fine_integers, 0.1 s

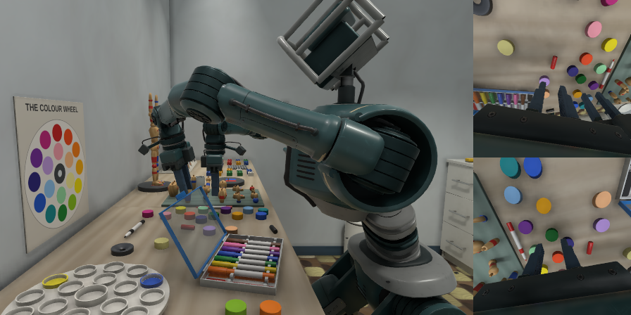R 347 -253 95, 0 0 -100, 0 100 0, 34. L 423 -131 132, -22 -13 -97, -22 -96 18, 25. Base. Camera 289 728 331, -1 -99 -13, -100 1 1
34728,-25331,9468,-76,-31398,-56,3430,42304,-13130,13183,29495,-3532,-3113,2545,0,0,0

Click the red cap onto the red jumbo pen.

34925,-25753,9479,-55,-31421,8,3430,42290,-14670,8724,29510,-3602,-3023,2545,1,1,1
